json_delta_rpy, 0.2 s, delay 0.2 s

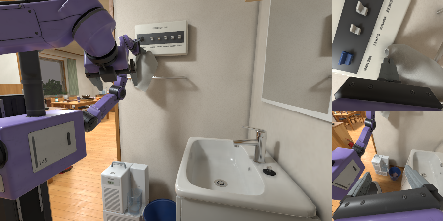R 449 -55 1207, -23 83 -50, 93 33 13, 94. L 239 720 1445, 26 96 -15, 21 -20 -96, 2. Camera 705 -500 1203, -23 96 -16, 97 23 0

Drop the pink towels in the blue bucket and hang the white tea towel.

{"left": {"position": {"x": -0.3, "y": 6.3, "z": -24.7}, "rotation": {"roll": -5.6, "pitch": -4.2, "yaw": 1.6}, "grip": 0.00}}
